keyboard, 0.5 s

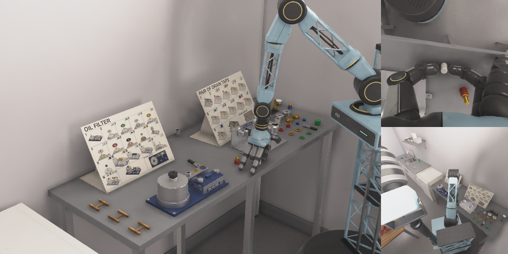R 337 1198 2255, 1 100 0, -60 0 -80, 18, tips 0 -24 156, 30 118 163, 0 18 158, -30 120 161. Base. Camera 1209, 0 41 91, 100 -1 0

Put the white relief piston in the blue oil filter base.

> z8 thumb 0 -1 1 index 0 2 -2 middle 0 5 2 ring 0 1 0
